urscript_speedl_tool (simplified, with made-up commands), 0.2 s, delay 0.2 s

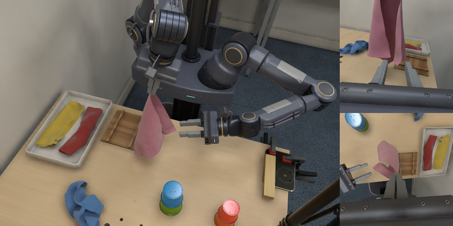R -15 618 608, -17 98 4, -96 -18 22, 2. L 94 827 626, -97 22 5, 5 0 100, 36. Base. Camera 988, 4 76 64, 100 -6 0

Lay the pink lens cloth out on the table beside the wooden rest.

right: speedl(in_tool([0.000, 0.000, 0.000, 0.00, 0.00, 0.00]), a=5)
right: rq_move(248)
left: speedl(in_tool([0.000, 0.000, 0.000, 0.00, 0.00, 0.00]), a=5)
left: rq_move(172)
set_base([0.000, 0.000, 0.00])
